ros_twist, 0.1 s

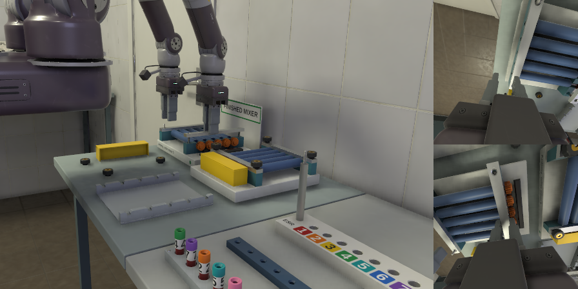R 486 78 94, 0 -1 -100, 1 -100 1, 17. L 443 268 100, 0 0 -100, 1 -100 0, 32. Base. Camera -79 -874 339, 51 82 -25, 86 -52 3

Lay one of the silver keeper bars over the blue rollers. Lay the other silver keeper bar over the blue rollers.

right_twist: {linear: {x: -0.004, y: 0.000, z: -0.028}, angular: {x: 0.00, y: 0.00, z: 0.00}}
right_gripper: {position: 0.000}
left_twist: {linear: {x: 0.000, y: 0.000, z: 0.000}, angular: {x: 0.00, y: 0.00, z: 0.00}}
left_gripper: {position: 0.032}
cmd_vel: {linear: {x: 0.000, y: 0.000}, angular: {z: 0.00}}
